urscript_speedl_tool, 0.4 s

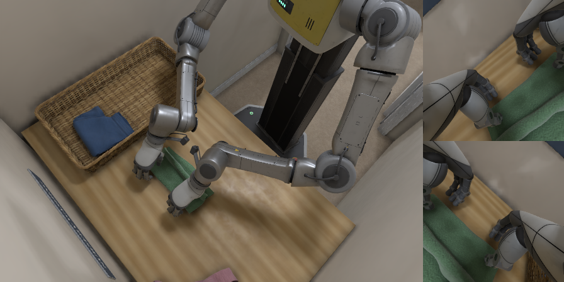R -146 1054 426, 3 100 5, -61 6 -79, 39, tips 14 23 134, 25 78 136, 7 78 135, -12 79 131. L -37 1054 315, 5 100 4, 80 -6 59, 38, tips 14 -24 134, 24 -78 135, 6 -78 136, -11 -79 131. Base. Camera 1089, 5 89 46, 100 -6 0

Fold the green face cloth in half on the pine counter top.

speedl(in_tool([0.000, 0.004, 0.041, 0.00, 0.00, 0.00]), a=5) # right
rq_move(158) # right
set_thumb([0.000, 0.000, 0.000]) # right
set_index([0.000, 0.000, 0.000]) # right
set_middle([0.000, 0.000, 0.000]) # right
set_ring([0.000, 0.000, 0.000]) # right
speedl(in_tool([-0.002, -0.004, 0.040, 0.00, 0.00, 0.00]), a=5) # left
rq_move(162) # left
set_thumb([0.000, 0.000, 0.000]) # left
set_index([0.000, 0.000, 0.000]) # left
set_middle([0.000, 0.000, 0.000]) # left
set_ring([0.000, 0.000, 0.000]) # left
set_base([0.000, 0.000, 0.000])
